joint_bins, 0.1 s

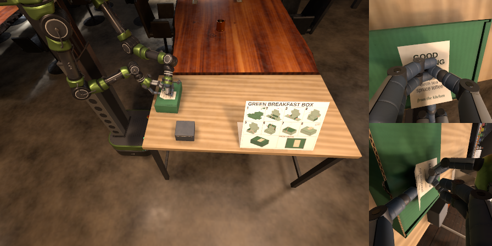R joints -31 -20 118 -14 -86 34, 449 -114 920, 85 -10 -52, 53 3 85, 35, tips 0 -30 146, 12 22 146, -12 23 147. L joints -29 21 74 47 -81 103, 508 -125 891, -2 -15 -99, -23 -96 15, 0, tips 0 3 141, 12 1 143, -12 0 143. Torso joints 709. Base. Camera 743 -996 1817, -10 56 -82, 99 7 -7

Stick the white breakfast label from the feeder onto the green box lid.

128 128 128 128 128 128 71 128 128 128 128 128 128 128 128 128 128 128 128 128 128 128 0 128 128 128 128 128 128 128 128 128 128 128 128 128
